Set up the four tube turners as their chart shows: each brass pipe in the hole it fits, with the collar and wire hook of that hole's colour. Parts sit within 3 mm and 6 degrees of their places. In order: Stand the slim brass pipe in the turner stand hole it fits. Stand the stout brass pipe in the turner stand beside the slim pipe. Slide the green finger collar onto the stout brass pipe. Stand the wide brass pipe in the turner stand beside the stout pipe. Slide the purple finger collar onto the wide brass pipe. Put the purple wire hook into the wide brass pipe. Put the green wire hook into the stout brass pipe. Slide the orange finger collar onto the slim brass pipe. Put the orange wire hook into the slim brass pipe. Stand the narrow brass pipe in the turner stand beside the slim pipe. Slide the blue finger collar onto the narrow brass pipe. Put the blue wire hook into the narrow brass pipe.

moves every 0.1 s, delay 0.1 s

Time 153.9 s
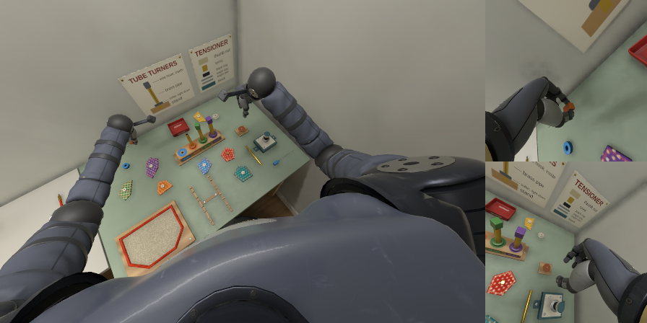C565 R500621365500600500467500594020t515523624i515571626m506543574r490540566l478539559e568612305 L374657354481597487558501419004t515467624i516441626m507456566r490459559l479460554e399604259

L526478496510500485500t501491498i501508498r499499500
L527478496511500485500t501490497i501509497m500500499r499499499l500499499
L527478497511500485500t502489497i502511497m500499498r500499498
L527478497510500485500i502512496m500500497r500499498l500499498
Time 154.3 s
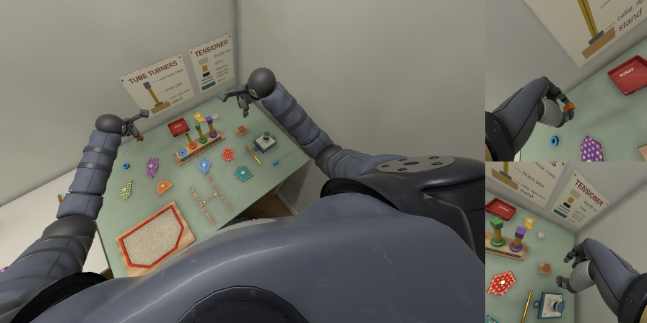C565 R500621365500600500467500594020t515523624i515571626m506543574r490540566l478539559e568612305 L386648353502600503558501419004t515467624i515440626m507456566r490458559l478459553e396607251

L527479496510500485500i502511497m500499498r500499498
L527479496510500485500t501493498i501507498m500500499
L526479497510500485500t501492498i501508498r499500500
L526479497511500485500t501494498i501506498m500501502r500500501l501501501
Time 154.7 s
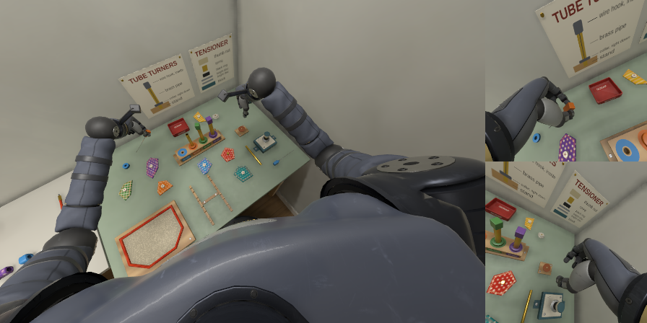C565 R500621365500600500467500594020t515523624i515571626m506543574r490540566l478539559e568612305 L399639352524595518558500419004t516467624i516441626m507455564r490457556l478458551e396610244

L527479497511500485500r500501502l501501502
L528479496510500485500t500493498i501507498
L528480497510500485500t500494498m500500501
L527480497511500485500m500500501r500500501
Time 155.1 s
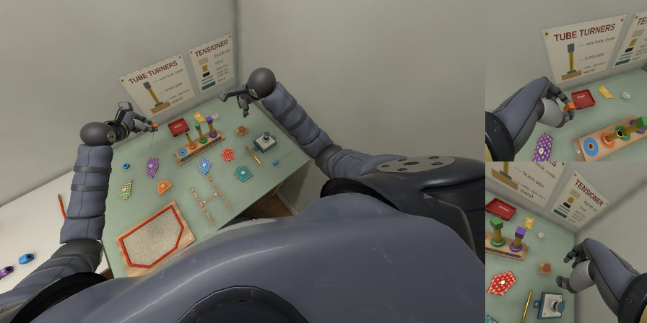C565 R500621365500600500467500594020t515523624i515571626m506543574r490540566l478539559e568612305 L411629351544584532559500419004t516467624i516440626m507456565r490458558l479459553e400614239

L527480497511500485500e511509488
L527480497511500485500
L527480497510500486500
L527481497510500486500
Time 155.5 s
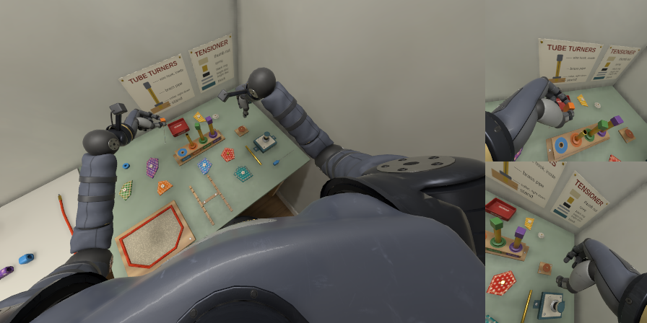C565 R500621365500600500467500594020t515523624i515571626m506543574r490540566l478539559e568612305 L424619350561566545559500419004t515467624i516440626m507456566r490458559l479459553e405618234

L526482497510500486500
L523485498508500488500
L518488498507500491500
L512491499505500493500
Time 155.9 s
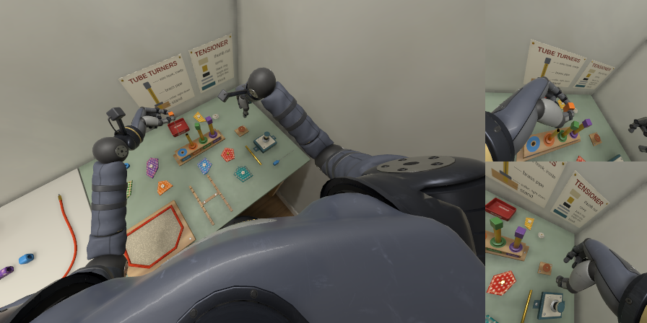C565 R500621365500600500467500594020t515523624i515571626m506543574r490540566l478539559e568612305 L435611349572546552559500419004t515467624i516440626m507456566r490458559l479459553e413623231

L507495499503500495500
L504498500
hold
hold
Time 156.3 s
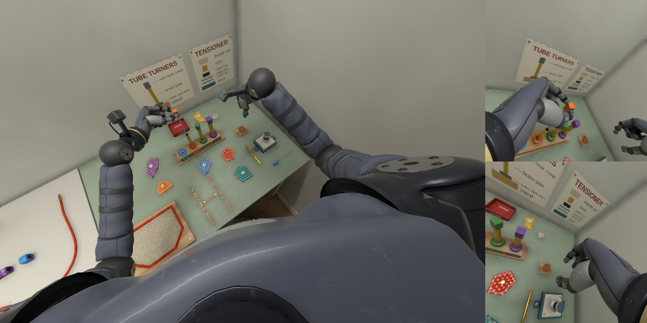C565 R500621365500600500467500594020t515523624i515571626m506543574r490540566l478539559e568612305 L439608349575538554559499419004t515467624i516440626m507456566r490458559l479459553e416624230

hold
L500500499
L499501498501500500500
L499504498
L499506498501500501500
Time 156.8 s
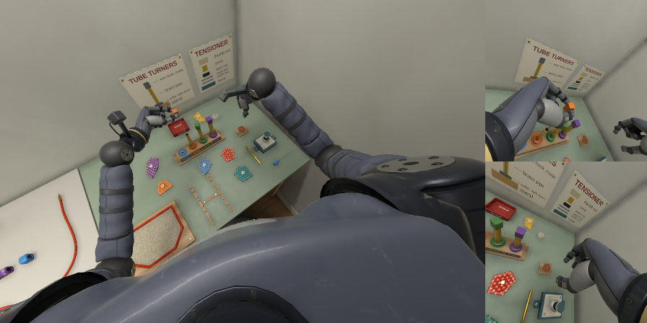C565 R500621365500600500467500594020t515523624i515571626m506543574r490540566l478539559e568612305 L439608349575537555559500419004t515467624i516440626m507456566r490458559l479459553e416624229

L500510499
L500515500
L500522500
L500528500
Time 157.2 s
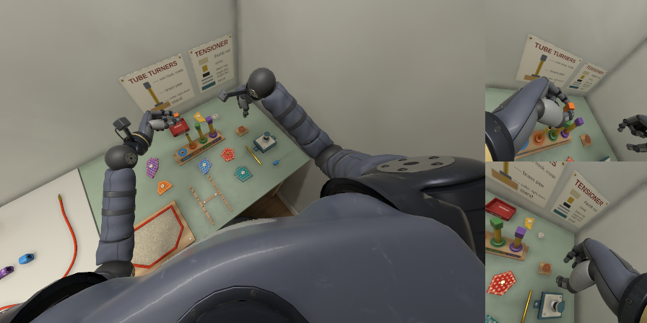C565 R500621365500600500467500594020t515523624i515571626m506543574r490540566l478539559e568612305 L439614349575538555559501419004t515467624i516440626m507456566r490458559l479459553e416625227

L500532500
L500531500t502494499
L500524499
L500516499500499500500
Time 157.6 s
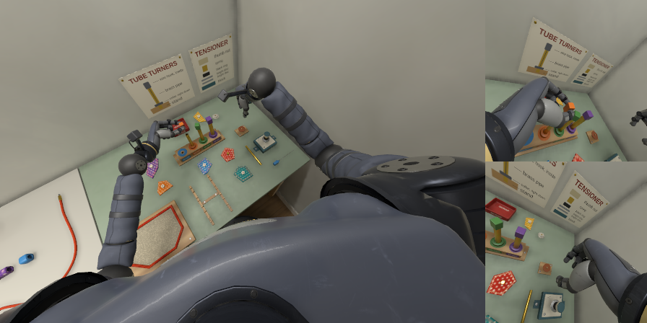C565 R500621365500600500467500594020t515523624i515571626m506543574r490540566l478539559e568612305 L439627349575538555559501419004t516467624i516441626m507456566r490458559l479459553e417625224

L500508500
L500502500
hold
hold
L500502500
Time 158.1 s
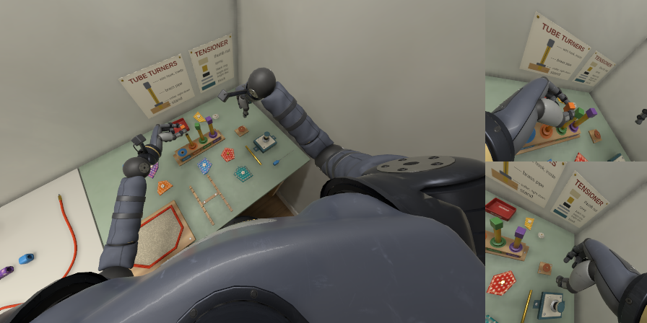C565 R500621365500600500467500594020t515523624i515571626m506543574r490540566l478539559e568612305 L439630348574537556560501420004t516468624i516441626m507456566r490458559l479459553e417625223

L500505500
L500509500
L500512500
L500512500t500493498
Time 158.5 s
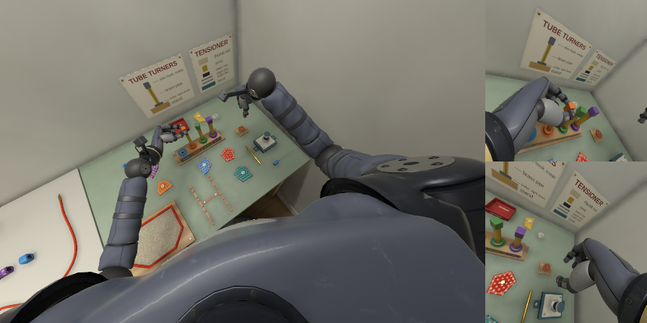C565 R500621365500600500467500594020t515523624i515571626m506543574r490540566l478539559e568612305 L439633349574537556560501420004t516468624i516441626m507456566r490458559l479459553e417625222

L500511500t500495499i501505499
L500507500t500498500i500502500
L501504500t500501500i500499500
Lt501502500i500498500
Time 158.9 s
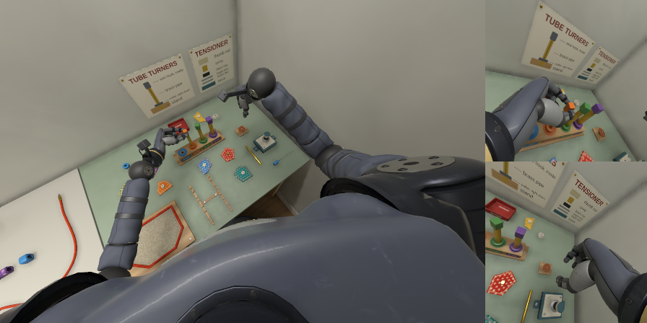C565 R500621365500600500467500594020t515523624i515571626m506543574r490540566l478539559e568612305 L439637349574537556560501420005t516468625i516440627m507456566r490458559l479459553e416625222

Lt501504500i500497500
Lt500505500i499496500
Lt499506500i499493499m500501503r500500502l500501502
Lt499503500m500502504l500501504
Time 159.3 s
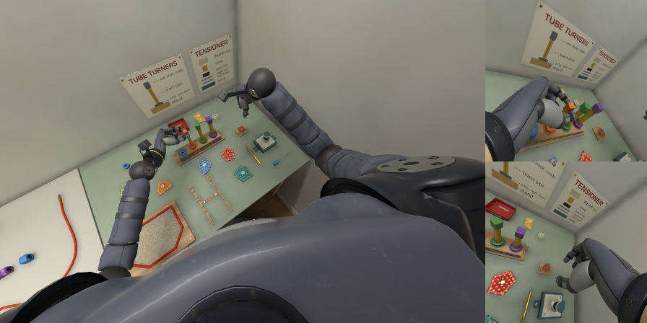C565 R500621365500600500467500594020t515523624i515571626m506543574r490540566l478539559e568612305 L439637349574538556560501420011t516472625i516436626m507456566r490458559l479459553e416625222

Li500497499m500502504l500501504
L500498499500501500500i500499500m500501503r500500502l500501504
L501494497500501501500r500500502
L502489496500502502500m500499502
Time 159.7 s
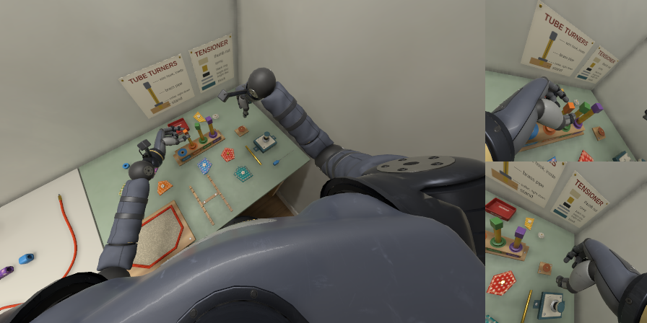C565 R500621365500600500467500594020t515523624i515571626m506543574r490540566l478539559e568612305 L439636348575538555559501419015t516475625i515432625m507458571r490458562l478461558e415624222

L505485493501504504500r500500502l501500501
L506483492501505504500r500500502
L507488493500505504500m499499502
L505493496500503503500r500501501
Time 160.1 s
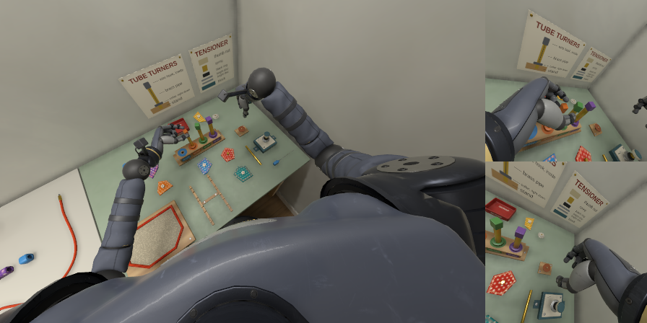C565 R500621365500600500467500594020t515523624i515571626m506543574r490540566l478539559e568612305 L441630345575541551554505416015t516475625i515432626m507457573r490459564l479461560e413624221

L503497498r500501501
hold
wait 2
Lt499502500i499497500
Lt499512502i499486502
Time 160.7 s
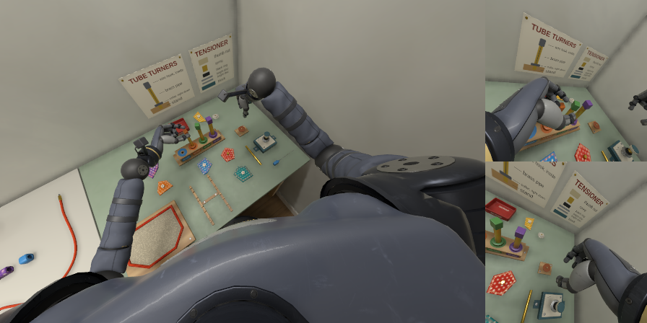C565 R500621365500600500467500594020t515523624i515571626m506543574r490540566l478539559e568612305 L442629345575543550553506415016t516475625i515432626m506457574r490460565l479461560e413623221

Lt499526501i499473501
Lt500533499i500468498
Lt501526496i501477496
hold
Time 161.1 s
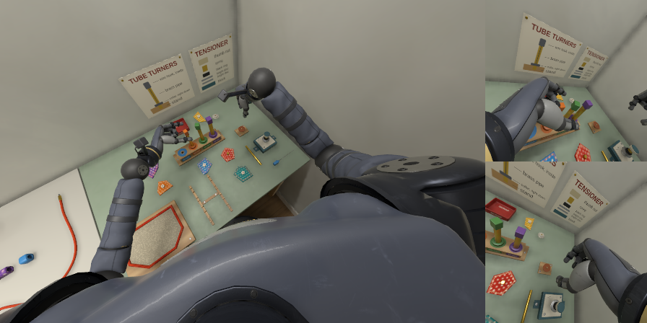C565 R500621365500600500467500594020t515523624i515571626m506543574r490540566l478539559e568612305 L442629345575543550553506415052t515498626i514405627m506457574r490459565l479461560e413623221

hold
hold
L502500498501502501500t499495501i500502501
L506500496501504503500t500486502i500511502
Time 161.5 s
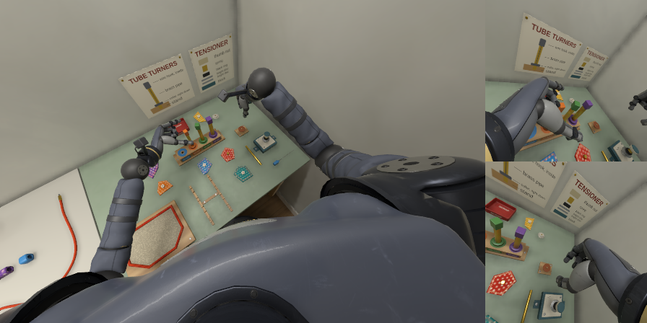C565 R500621365500600500467500594020t515523624i515571626m506543574r490540566l478539559e568612305 L442629345575543550553506415071t516511623i515394624m506457574r490460565l479461560e413623221

L511499494501505505500t500484499
L516499491501507507500t500487495i500512500
L521499488501510509500t500489488i500511492
L524498486502512511500t501489484i500511488
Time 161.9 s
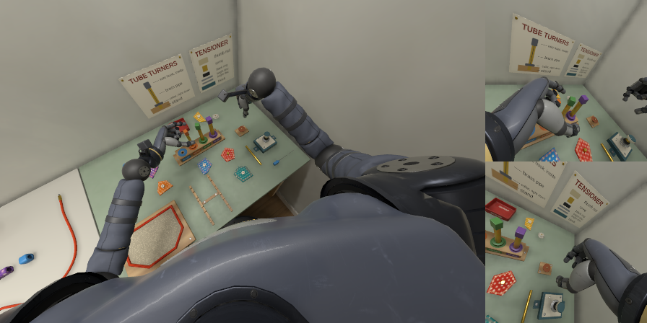C565 R500621365500600500467500594020t515523624i515571626m506543574r490540566l478539559e568612305 L447629342576547545545511412049t515495623i515406626m506457574r490460565l479461560e410622220

L527500487502514512500t501490487i501511483
L528503488502514513500t501487493i501510489
L529506491502514513500i501510494
L529509494502514513500t501489500i501510499
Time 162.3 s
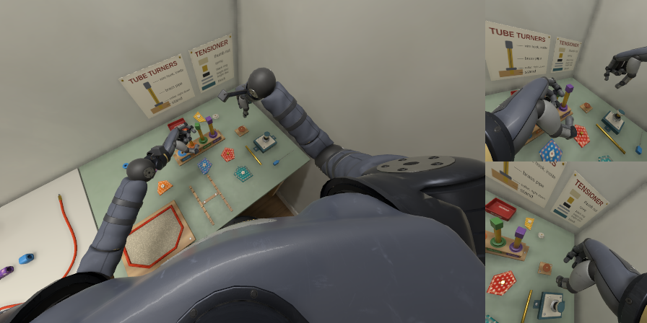C565 R500621365500600500467500594020t515523624i515571626m506543574r490540566l478539559e568612305 L458630336574560532525520405027t516482607i516423609m506457574r490460565l479461560e406620221

L529513497502514513500t501493500i501511500
L529515500502514513500i501505500
L529516502502514513500i500502500
L529517502502514513500t499505499i500503499m500500499l500500499
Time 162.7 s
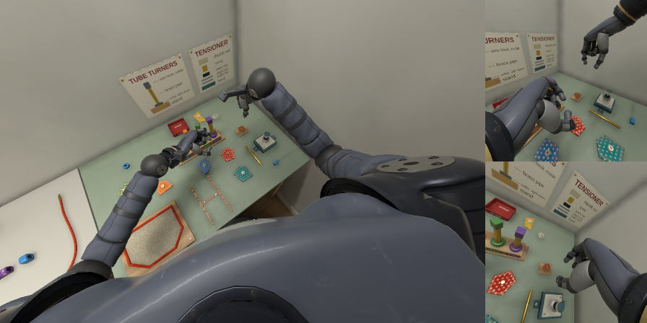C565 R500621365500600500467500594020t515523624i515571626m506543574r490540566l478539559e568612305 L470636334566573519500525403011t517471607i517434608m506457574r490460565l479461560e405619229

L529517501502514512500t499503500i500503500m501500500l500499500
L529517501502514513500t500502499i500501499l500499500
L529517501502514513500t500497499i500502499m500500499r500500499l500500499
L530517501502513513500t500498500i500501500m500500501r500500501l500501500
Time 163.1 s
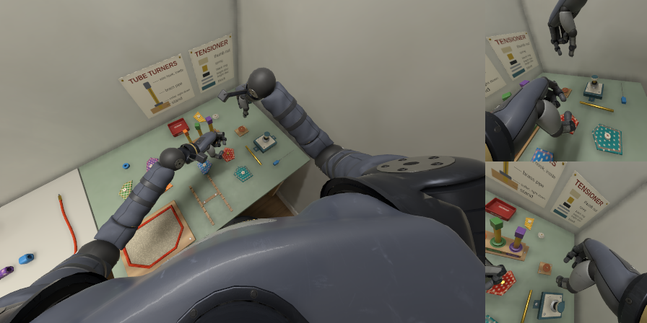C565 R500621365500600500467500594020t515523624i515571626m506543574r490540566l478539559e568612305 L482644334554584509475526407012t517474607i518436608m507457574r490460565l479460559e407618240

L530517501502513513500t500498500i500503500m499500500r500501500
L529517501502514513500t501498501i500500501r500500501
L529517501502514513500t500498499i500501499
L530517501502514513500t500499500i500499500
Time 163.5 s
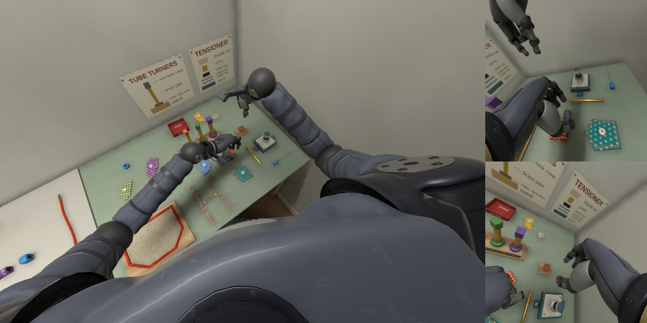C565 R500621365500600500467500594020t515523624i515571626m506543574r490540566l478539559e568612305 L495652334537593502452521415009t517471606i518438608m506457574r490460566l478461559e414617251

L530517501502514513500
L530517501502513512500
L529517500502513512500
L527516500502512512500
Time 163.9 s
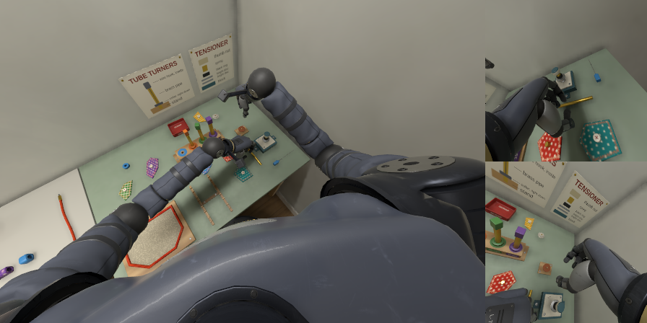C565 R500621365500600500467500594020t515523624i515571626m506543574r490540566l478539559e568612305 L507660334519598499432512428008t517470606i518437608m506457574r490460566l478461559e424615262

L523514500502511510500
L519511500501509508500e517490519
L513508500501506506500e510489517
L508505500501504503500e506491512
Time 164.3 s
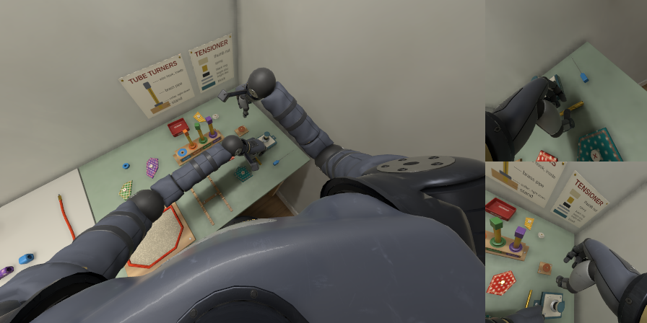C565 R500621365500600500467500594020t515523624i515571626m506543574r490540566l478539559e568612305 L516666334503600499420502440008t517470606i518437608m506457574r490460566l478461559e433611271

L504502500500502501500e503496505
L501500500e501499502
hold
hold
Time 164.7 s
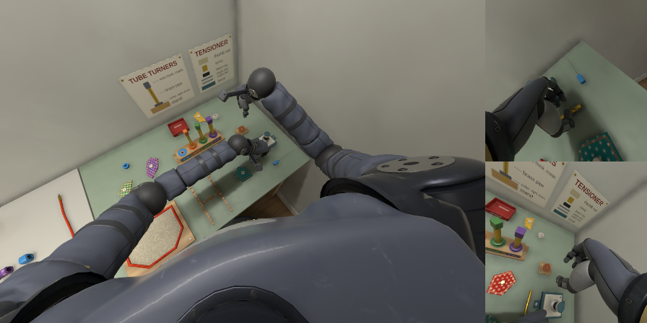C565 R500621365500600500467500594020t515523624i515571626m506543574r490540566l478539559e568612305 L519667334500600500418500443008t517470606i518437608m506457574r490460566l478461559e435609274

L499501499
L499503499e497497503
L498507499e496495504
L497511499e497496504
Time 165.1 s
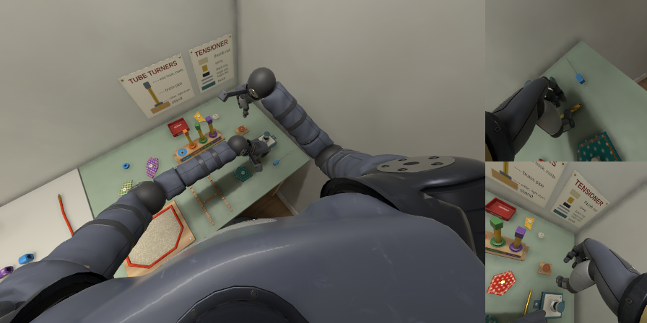C565 R500621365500600500467500594020t515523624i515571626m506543574r490540566l478539559e568612305 L518668334500600500418500443008t517470606i518437608m506457574r490460566l478461559e435609275

L498514499e498496504
L499515500e500496505
L500512500e501497503
L500507500
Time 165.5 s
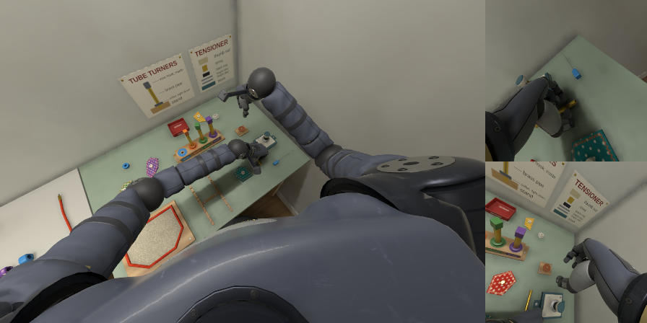C565 R500621365500600500467500594020t515523624i515571626m506543574r490540566l478539559e568612305 L518674334500600500418500443008t517470606i518437608m506457574r490460566l478461559e434607277

L500503500
L500501499
hold
Lt500496500i500504500
Lt500495500
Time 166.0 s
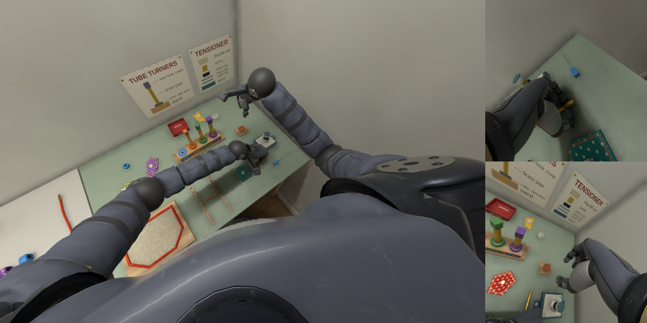C565 R500621365500600500467500594020t515523624i515571626m506543574r490540566l478539559e568612305 L518675334500600500418500443008t517470606i518437607m506457574r490460566l478461559e434607277

Li500504500
Li500504500
Li500504500
Lt500498500i500504500
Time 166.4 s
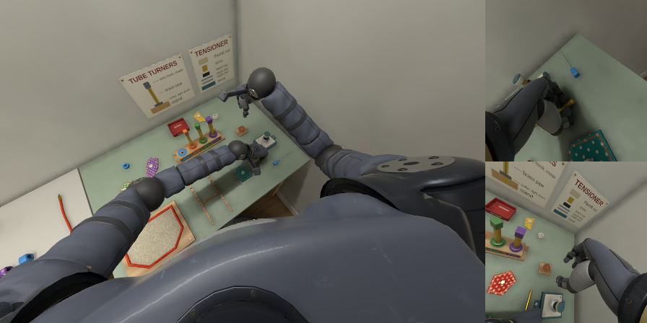C565 R500621365500600500467500594020t515523624i515571626m506543574r490540566l478539559e568612305 L518675334500600500418500443002t517465606i518440607m506457574r490460566l478461559e434607277

Lt500498500i500505500
Lt500501499i500501499
Lt501499498i501502498m500499498r500500498l501499498
Lt501498498m501500497r500500497
Lt501497498i501503499m501500497l501500497
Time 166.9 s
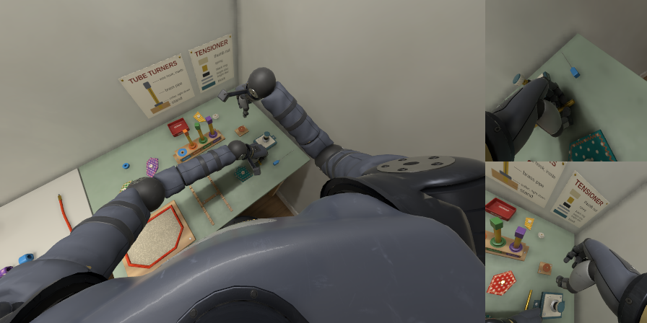C565 R500621365500600500467500594020t515523624i515571626m506543574r490540566l478539559e568612305 L518675334500600500418500443000t517465606i519443607m506457573r490460566l479461559e434607277

L500498500t500497499i500503500m500500497r500500497l500500497
L500495500m500500497r500500497
L500488500m500500497r500500497l500500498
L500482500t500497499i500503498m500500497r500500497l500499498
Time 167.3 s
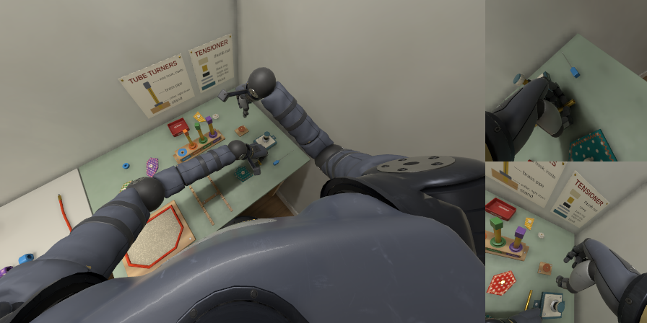C565 R500621365500600500467500594020t515523624i515571626m506543574r490540566l478539559e568612305 L518675334500600500418500443000t518464605i519444608m506457569r490460562l479461555e434607277

L500477500m500500497
L500475500m500499498r500499498l500499498
L500479500m500499498
L500487500
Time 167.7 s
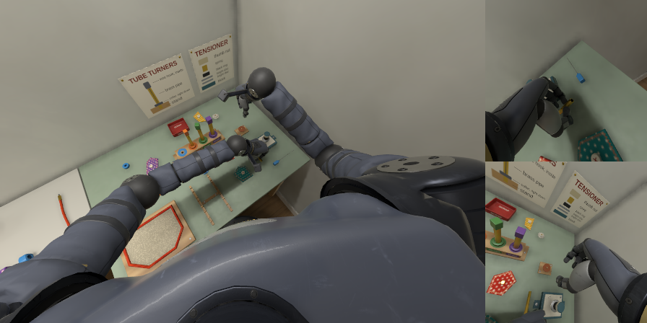C565 R500621365500600500467500594020t515523624i515571626m506543574r490540566l478539559e568612305 L518666334500600500418500443000t517464606i519444607m506456566r490460559l479460553e431605278

L500494500r499499499l500499499
L500498500
hold
hold
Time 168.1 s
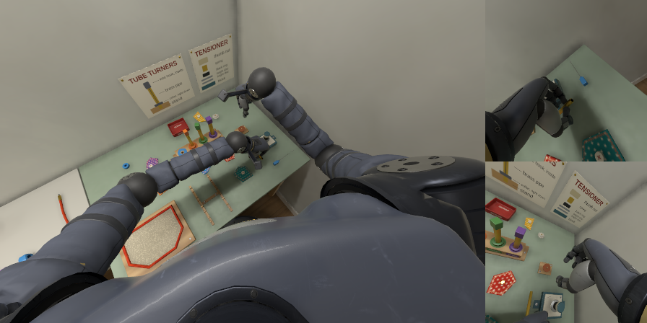C565 R500621365500600500467500594020t515523624i515571626m506543574r490540566l478539559e568612305 L518662334500600500418500443000t517464606i519444607m506456564r490458558l478459552e430604279

L499497498500499499500
L497494495500497497500
L494491491500495494500
L491488488500494492500
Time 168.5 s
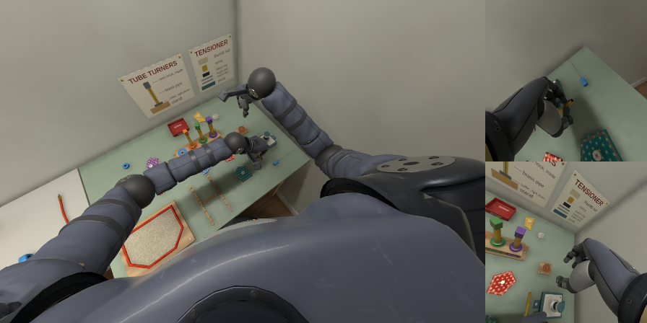C565 R500621364500600500467500594020t515523624i515571626m506543574r490540566l478539559e568612305 L517660332503600500419502441000t517464606i519444607m506456564r490458558l478459552e428604278

L486485487499492489500
L482483488499490487500
L478482490499489486500
L476481493499489486500e470505472
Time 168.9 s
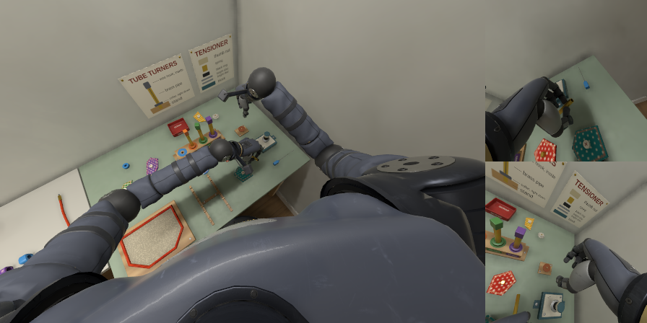C565 R500621365500600500467500594020t515523624i515571626m506543574r490540566l478539559e568612305 L511654327520598501429515431000t517464606i519444607m506456564r490458558l478459552e418609269

L473482497499488486500e471503473
L470483500499488485500e473502472
L469484502499489485500e475501471
L469484502499489485500
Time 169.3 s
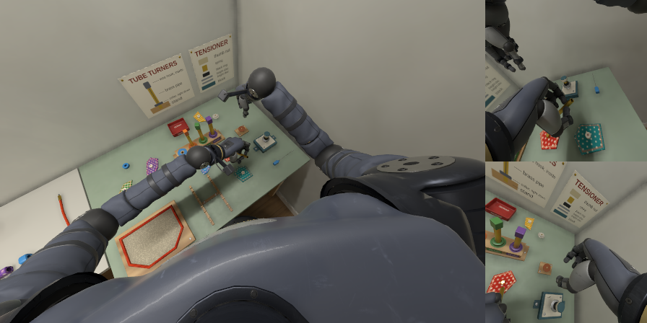C565 R500621365500600500467500594020t515523624i515571626m506543574r490540566l478539559e568612305 L500646327541591505447527420000t517464606i519444607m506456564r490458558l478459552e406610257

L470484502499488486500
L470484502499488486500
L469484502499489485500
L469484502499489485500
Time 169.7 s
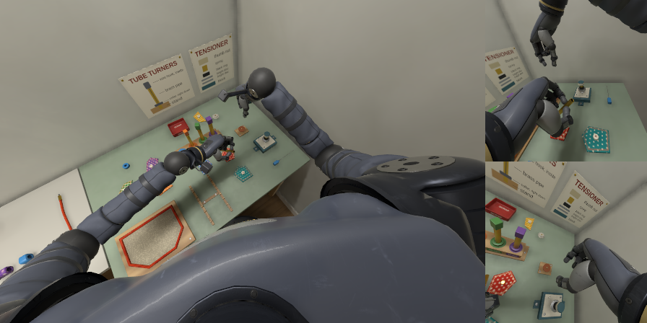C565 R500621365500600500467500594020t515523624i515571626m506543574r490540566l478539559e568612305 L487638328558581512469535412000t517464606i519444607m506456564r490458558l478459552e397611244

L470484502499488485500
L470485502499488485500
L470485502499489485500
L471484502499489486500
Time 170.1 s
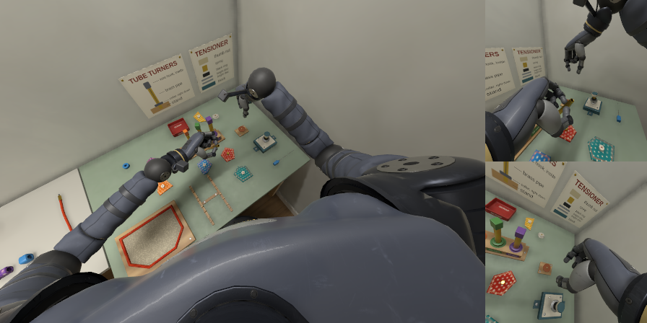C565 R500621365500600500467500594020t515523624i515571626m506543574r490540566l478539559e568612305 L474631329572566522493538408000t517464606i519444607m506456564r490458558l478459552e391609233

L471484502499488486500
L471485501499488485500
L471485501499488485500
L471487502499488486500
